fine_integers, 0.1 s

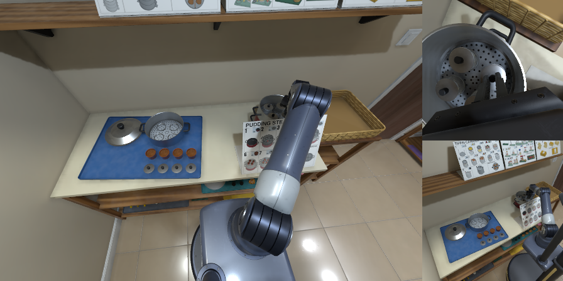R 648 -383 919, 21 -21 -96, -70 -71 0, 14. Base. Head -6 54. Camera 14 145 1593, 58 -6 -81, -10 -99 0
64784,-38335,91903,27757,-11349,4106,1443,0,0,0,-1008,9494

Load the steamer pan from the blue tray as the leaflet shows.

64776,-38322,91871,27767,-11350,4089,2942,-4,16,1,-997,9494
